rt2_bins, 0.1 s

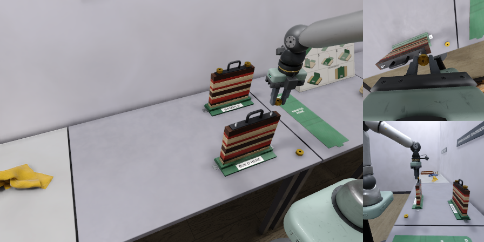R 406 67 267, 0 0 -100, -27 -96 0, 27. Camera -69 631 777, 68 -28 -68, -39 -92 -1

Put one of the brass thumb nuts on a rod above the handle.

0 128 130 120 128 127 134 255
